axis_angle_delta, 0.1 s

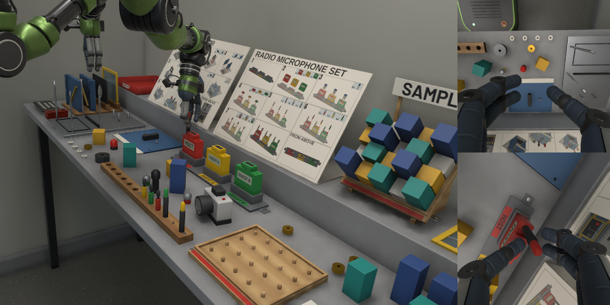R 546 166 137, 20 16 -97, 76 59 26, 20, tips 0 -20 145, 12 18 147, -12 18 147. L 327 402 272, 0 0 -100, 10 99 0, 32, tips 0 25 145, 12 -24 147, -12 -24 147. Base. Camera -111 -848 501, 59 73 -36, 79 -60 8

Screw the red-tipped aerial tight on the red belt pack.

right position: 0.2 0.2 0.1; rotation: -0.01 0.01 1.00 36.3; gripper: 2.0; thumb: 0.0 0.0 0.0; index: 0.0 0.0 0.0; middle: 0.0 0.0 0.0
left position: 0.0 0.0 0.0; rotation: 1.00 -0.03 0.02 0.1; gripper: 3.2; thumb: 0.0 0.0 0.0; index: 0.0 0.0 0.0; middle: 0.0 0.1 0.0
